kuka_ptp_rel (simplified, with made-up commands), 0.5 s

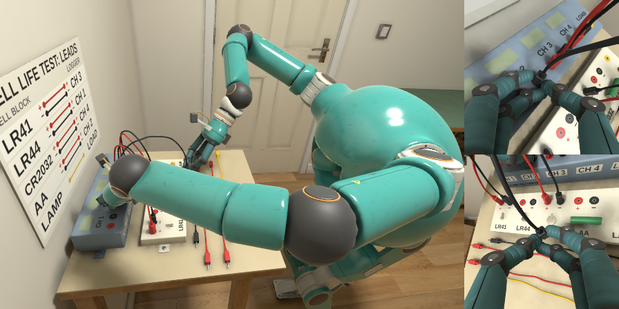R joints 142 64 -102 126 -118 53 13, 535 -24 101, 56 33 -76, 18 -94 -28, 0, tips 0 -8 145, 12 13 147, -12 -1 143. L joints 123 55 -92 70 -51 43 -109, 708 45 75, 29 -62 -73, -76 -61 22, 0, tips 0 8 143, 12 -19 148, -12 1 143. Torso joints 322. Base. Camera 553 550 526, -18 -82 -55, -98 16 8

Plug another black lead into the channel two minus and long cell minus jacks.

R: PTP_REL {A1 0.24, A2 12.45, A3 -3.69, A4 -0.05, A5 5.45, A6 -4.81, A7 -14.70}
L: PTP_REL {A1 3.10, A2 6.53, A3 1.02, A4 4.52, A5 0.46, A6 4.05, A7 0.89}
L: GRIP(17.1)
L: SET_thumb({thumb_x 0.0, thumb_y 7.4, thumb_z 2.7})
L: SET_index({index_x 0.0, index_y 3.4, index_z -0.5})
L: SET_middle({middle_x 0.0, middle_y -12.0, middle_z 3.3})
